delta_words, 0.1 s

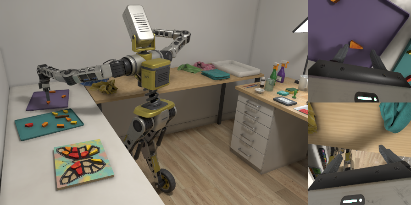R -41 493 2091, 0 100 0, 68 0 74, 110. L -743 696 1694, 1 100 0, 41 0 -91, 66. Base. Camera 750, 1 39 92, 100 -1 0

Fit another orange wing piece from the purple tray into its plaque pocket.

R right 0 L left 8 down 3 away 7 cw 1 tipleft 1 B500500500
